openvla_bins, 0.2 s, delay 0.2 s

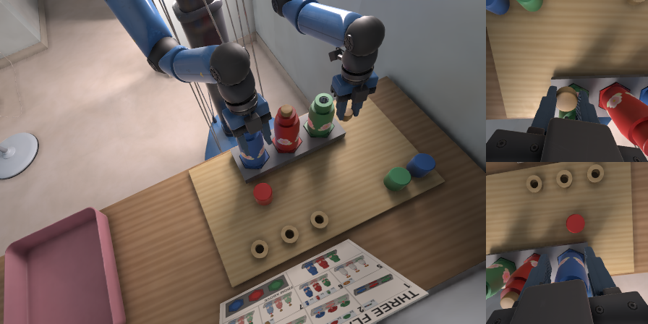R 34 -46 646, 26 62 74, -89 46 -7, 51. L 291 -139 715, 18 54 82, -97 25 5, 31. Base. Camera 829, -15 -43 -89

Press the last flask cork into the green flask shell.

128 127 128 128 128 128 139 113 111 138 131 122 118 49 128 128 128
